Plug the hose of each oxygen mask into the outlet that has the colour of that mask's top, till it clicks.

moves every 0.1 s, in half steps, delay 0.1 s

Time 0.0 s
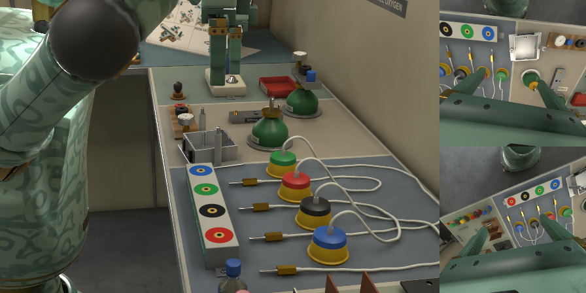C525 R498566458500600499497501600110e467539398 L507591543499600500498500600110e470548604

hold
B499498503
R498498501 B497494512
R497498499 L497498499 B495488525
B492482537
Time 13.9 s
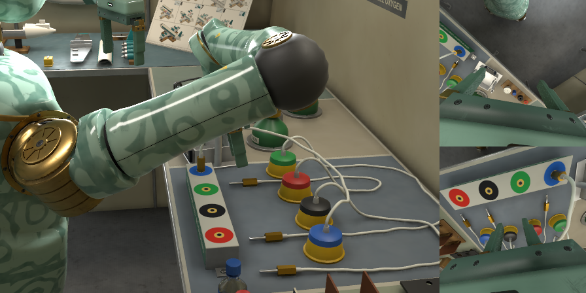C525 R511619487515599504483499599039e522557413 L448591552499600499433500574110e380548574

R526520462493500534500
R527522463493500534500
R527522463493500534500
R527524463493500534500
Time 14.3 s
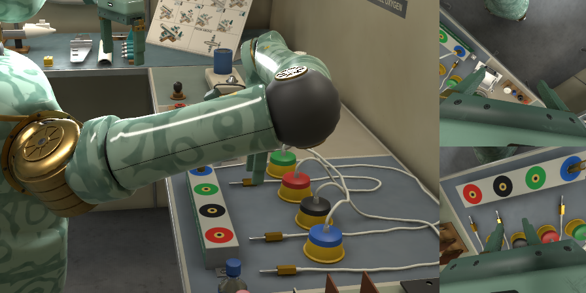C525 R518623479489599499483500599039e524564405 L448591552499600499433500574110e380548574

R527530463495500533500
R526538466495500528500
R523542468496500520500
R516538477496500511500
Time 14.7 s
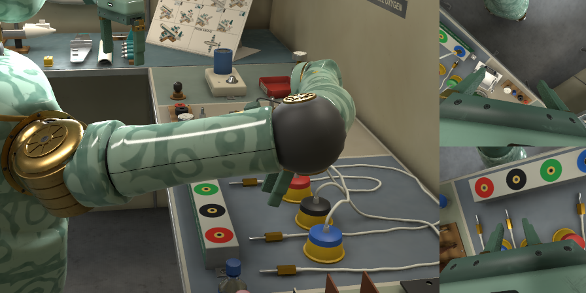C525 R524631471466594495483499599039e525570403 L448591552499600499433500574110e380548574

R507526490
R501512497500500500500
hold
hold
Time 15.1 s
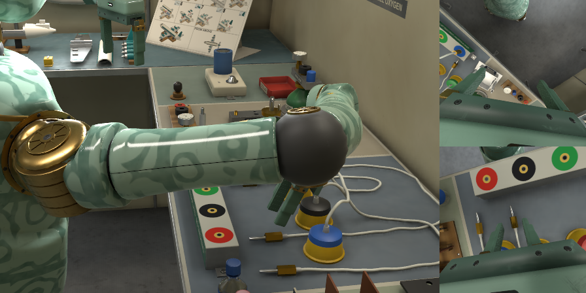C525 R526636469463592494483500599039e526572403 L448591552499600499433500574110e380548574

hold
hold
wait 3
R499514498
R499530498500498500500
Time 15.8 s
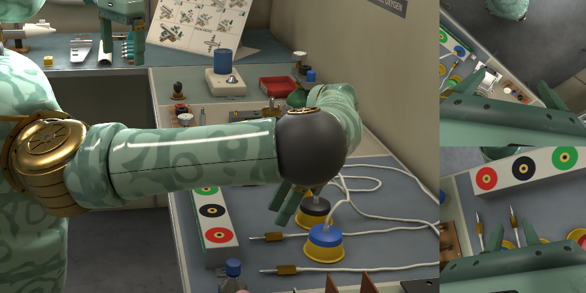C525 R526637469463593494483500599039e526573403 L448591552499600499433500574110e380548574

R500542500
R500544500499498498500
R499532498
R499518498
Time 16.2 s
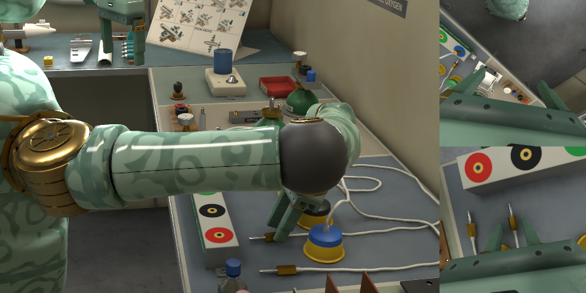C525 R526646469463593493482501598039e527576404 L448591552499600499433500574110e380548574

R499508498
R500504500
hold
hold
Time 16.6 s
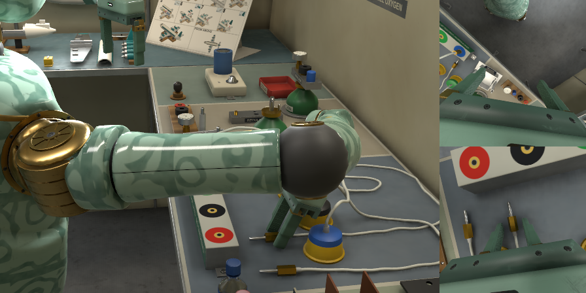C525 R526647469463593493482500598039e527577405 L448591552499600499433500574110e380548574

R499498498500500500461
hold
R497500499
hold
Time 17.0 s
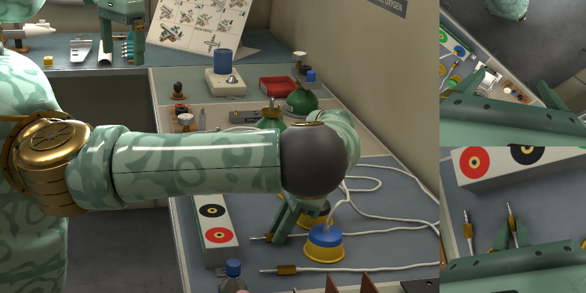C525 R526647469463593493482500598016e527577404 L448591552499600499433500574110e380548574

hold
R500500500
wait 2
R498486501501500497500
R495470504502500495500
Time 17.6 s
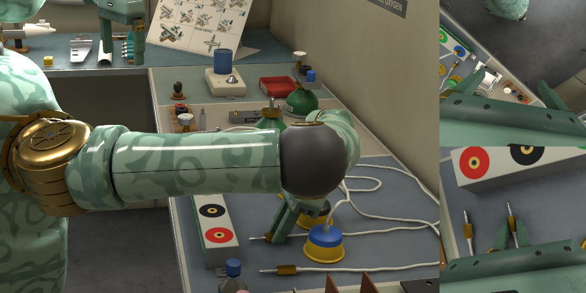C525 R526646469464593493482500598016e526577404 L448591552499600499433500574110e380548574

R492458512503500483500
R489456518506500469500
R488460523506500464500
R490466522506500464500
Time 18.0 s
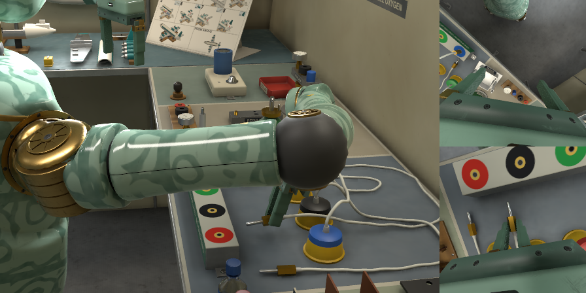C525 R524637473483599497482500598016e525571402 L448591552499600499433500574110e380548574

R490470522506500464500
R488472523508500464500
R487474524508500464500
R484474523506500464500
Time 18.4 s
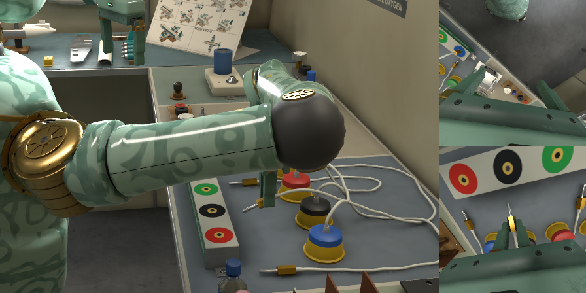C525 R521631478511599502482500598016e524566404 L448591552499600499433500574110e380548574

R480476523506500464500
R478478523507500462500
R477480522507500462500
R474482521506500464500
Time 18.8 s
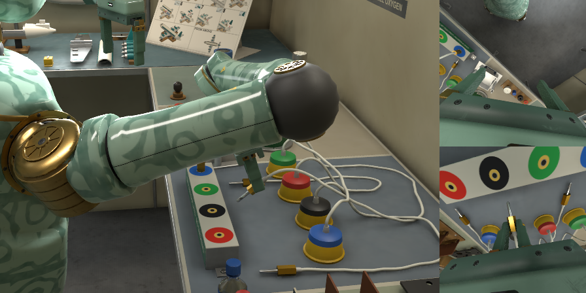C525 R517627483539592507482500598016e523559413 L448591552499600499433500574110e380548574

R473484519506500464500
R473484519505500463500
R471486518505500463500
R469486519506500464500
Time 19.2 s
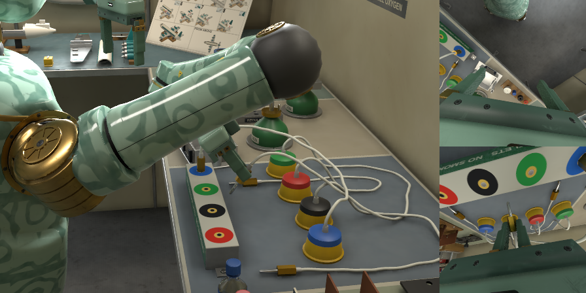C525 R511624487563577511482500598016e518550430 L448591552499600499433500574110e380548574

R468488517506500464500
R468490517505500463500
R467490515505500463500
R467490515506500464500
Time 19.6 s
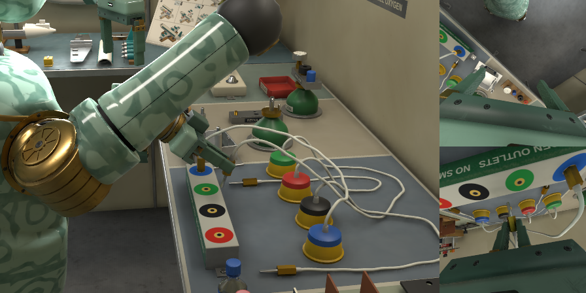C525 R504621491582555514483500598016e505544452 L448591552499600499433500574110e380548574

R464494517506500469500e409484594
R460498518504502474500e405490585
R467504515501500484500
R480510509501500493500
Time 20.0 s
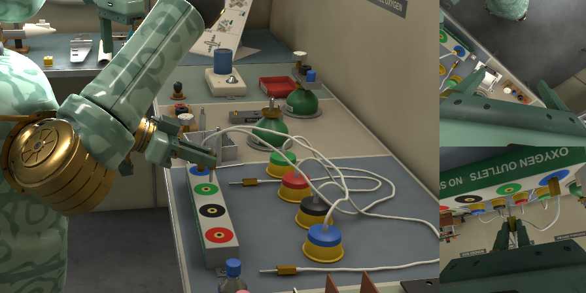C525 R496621494591538516483500599016e487543469 L448591552499600499433500574110e380548574

R491508504
hold
hold
hold
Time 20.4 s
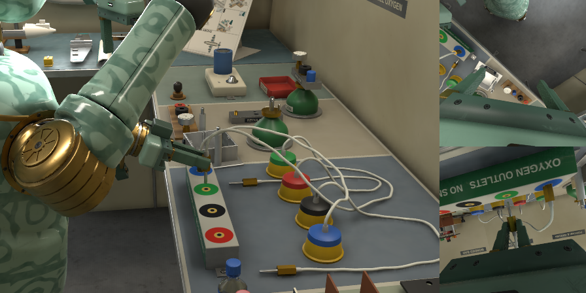C525 R494622495591537516483500599016e486544471 L448591552499600499433500574110e380548574

R502508499
R504514500
R503516501
R499516498
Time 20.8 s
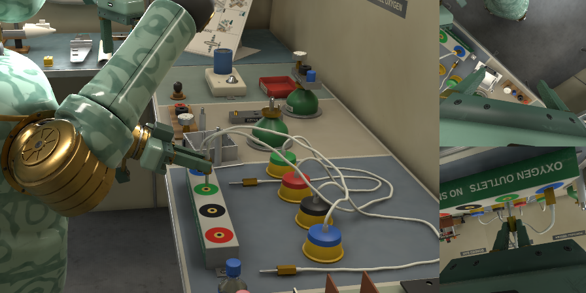C525 R495625495591537516483500599016e486546473 L448591552499600499433500574110e380548574

R497516499
R497518499
R499520498499500503500
R499520498
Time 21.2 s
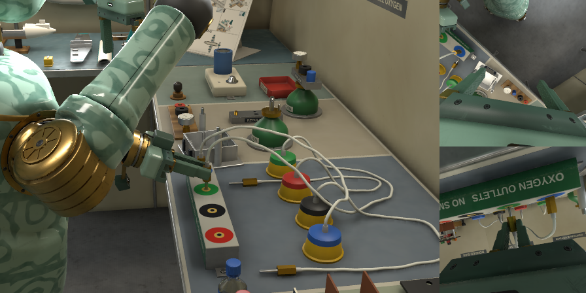C525 R495629495591537516483500599016e485549475 L448591552499600499433500574110e380548574

R499522498
R497522499498500505500
R497522499
R499526498497500508500
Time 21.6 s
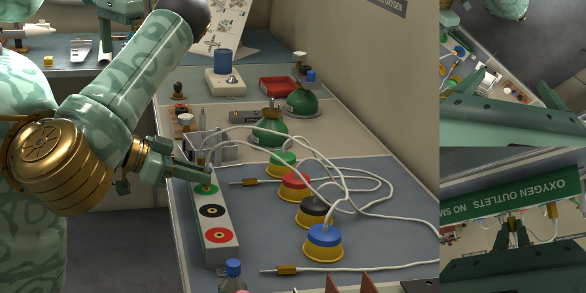C525 R495631495592536516483499599016e485551477 L448591551499600499433500574110e380548574

R499524498
R499522498
R499522498
R499520498
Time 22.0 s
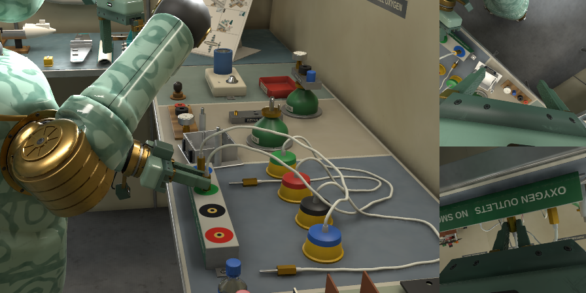C525 R495633495592537516484499599016e485553478 L448591552499600499433500574110e380548574

hold
hold
hold
R501510497498498505500
R502504499497498503500
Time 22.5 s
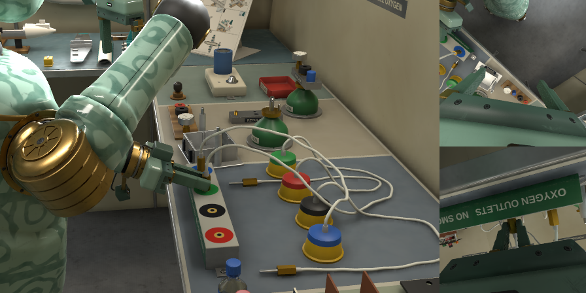C525 R495634495592537516483499599016e484553478 L448591552499600499433500574110e380548574

R502500499
R502498499498500501500
hold
hold
R501500497500500500523
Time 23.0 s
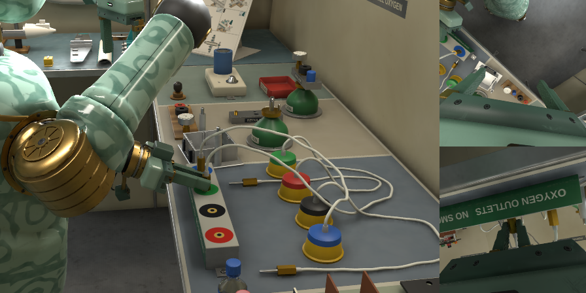C525 R495634495591538516483500598016e485553478 L448591552499600499433500574110e380548574

hold
hold
R500494500
R497482499
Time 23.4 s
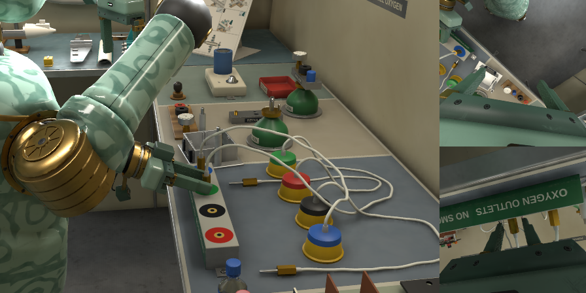C525 R495634495591538516483500598039e485552478 L448591552499600499433500574110e380548574

R495468498499500503500e511478480
R494448492500502513500
R496434486498502525500
R505442478497500532500
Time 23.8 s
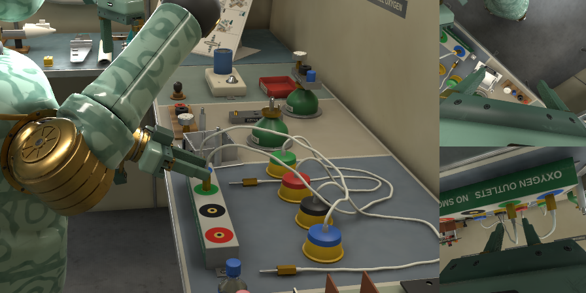C525 R494623494587547515483500599039e492543466 L448591552499600499433500574110e380548574

R513456472496500535500
R521470464496502535500
R526480460495502533500
R527488457495502533500e564524380
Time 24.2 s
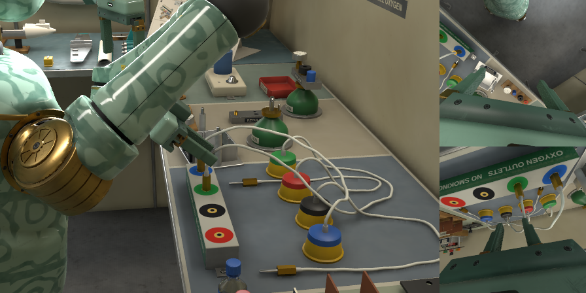C525 R498615486571569512484499599039e508540440 L448591552499600499433500574110e380548574

R528496456496502535500e555536380
R531502457496502535500
R530502455496502535500
R530504455496502535500
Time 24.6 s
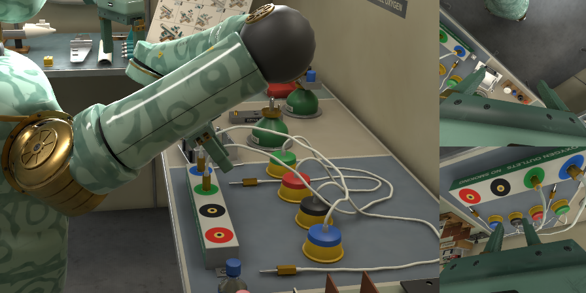C525 R505615477550586509485498599039e518549414 L448591552499600499433500574110e380548574

R530508455495502533500
R529512458495502533500
R529514458494502536500
R529514458494502536500
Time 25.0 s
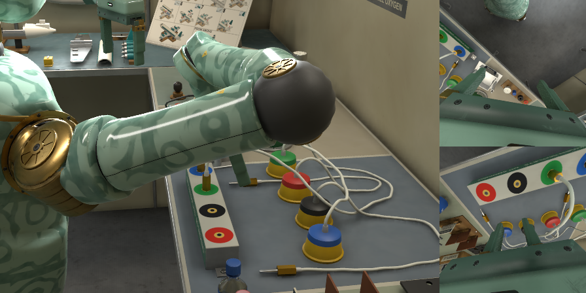C525 R512617467525597505487498599039e520559395 L448591552499600499433500574110e380548574

R529516458495502533500
R527518459495502533500
R527520459495502533500
R528520461495502533500
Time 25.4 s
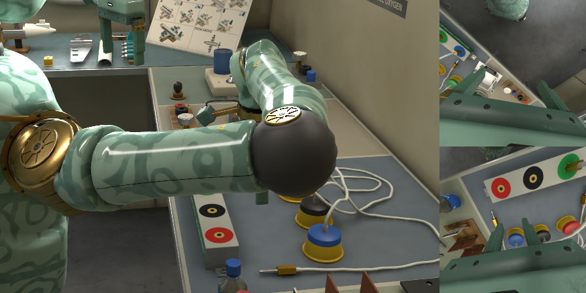C525 R519621458499600501489499599039e518568384 L448591552499600499433500574110e380548574

R528522461493502534500
R526526462494500536500
R526530462495500533500
R526538462496502526500
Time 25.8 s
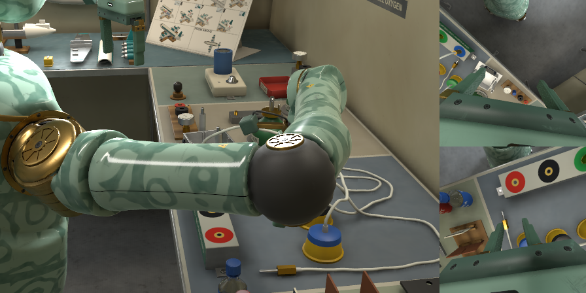C525 R525627450472596497490500599039e518573381 L448591552499600499433500574110e380548574

R525542462496502520500
R515536475498500510500
R506526489499500503500
R501512497
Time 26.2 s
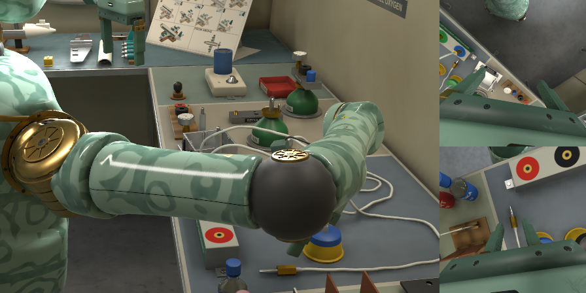C525 R529635444463593496491500600039e519576381 L448591552499600499433500574110e380548574

hold
hold
hold
R499514498
R501532497
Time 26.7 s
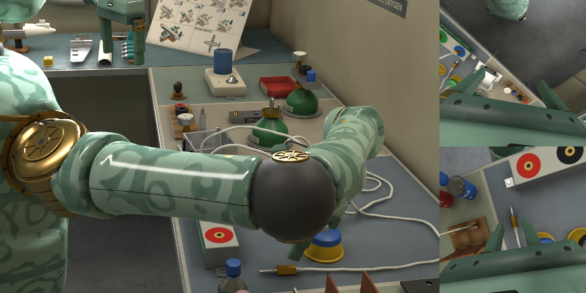C525 R529636445463593496491500600039e519577381 L448591552499600499433500574110e380548574

R501542497501500502500
R500542500
R498532501
R499518498
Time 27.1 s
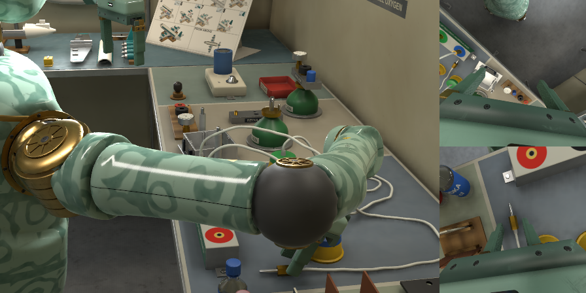C525 R530645444462592496490500600039e520579382 L448591552499600499433500574110e380548574

R499508498
hold
hold
R500500500502500499461
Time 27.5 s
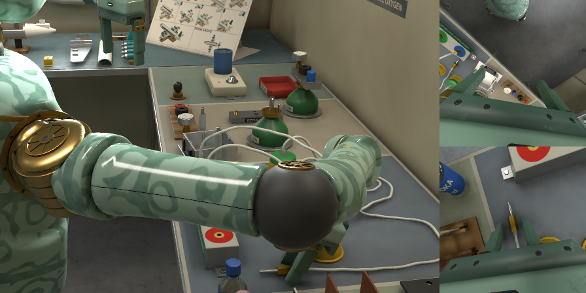C525 R530647444462593496490500600039e520579382 L448591552499600499433500574110e380548574

hold
hold
hold
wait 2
R496486502499500498500
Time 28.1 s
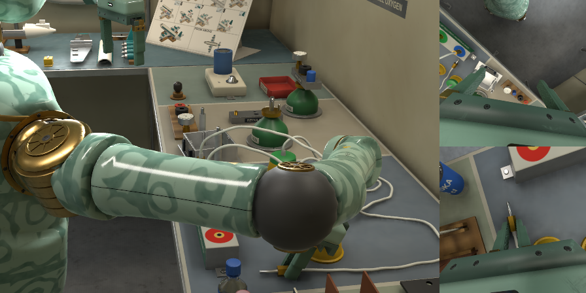C525 R530647444463593497490499600016e519580381 L448591552499600499433500574110e380548574

R496470506498502495500
R493460514497504484500
R489456520495506474500
R488462523494510468500
